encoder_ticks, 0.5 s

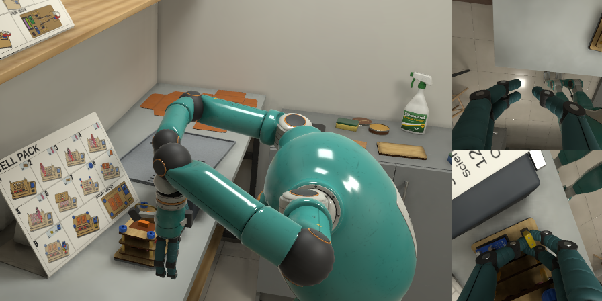R joints 118 44 -74 108 103 -88 -57, 408 0 33, -10 4 -99, -83 56 10, 0, tips 0 -6 143, 12 11 147, -12 0 142. L joints 114 115 -62 119 -63 103 -58, 360 392 172, 0 0 -100, -8 -100 0, 17, tips 0 18 145, 12 -17 146, -12 -17 147. Torso joints 380. Base. Camera 229 1321 858, 3 -91 -41, -100 -6 6
3387,2548,1203,3271,3218,1049,1403,0,0,-6,143,12,11,147,-12,0,142,3342,3355,1342,3406,1334,3225,1383,17,0,18,145,12,-17,146,-12,-17,147,380,0,0,2048

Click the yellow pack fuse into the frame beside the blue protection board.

3373,2536,1192,3263,3198,1062,1402,0,0,15,130,12,-11,136,-12,-10,137,3341,3354,1341,3401,1333,3225,1379,18,0,18,145,12,-17,146,-12,-16,147,380,0,0,2048
